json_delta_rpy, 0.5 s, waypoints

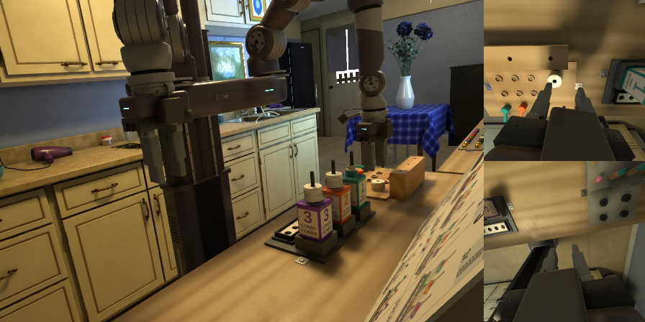R 285 -373 229, -1 1 -100, 1 -100 -1, 30. L 380 227 94, 1 0 -100, -18 -98 0, 47. Base. Camera 715 -634 347, -69 69 -23, 72 68 -11

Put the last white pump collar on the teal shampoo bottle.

{"right": {"position": {"x": 0.0, "y": 0.3, "z": 0.1}}, "left": {"position": {"x": -1.0, "y": 24.4, "z": -33.6}, "rotation": {"roll": 0.4, "pitch": 0.1, "yaw": 11.1}}}
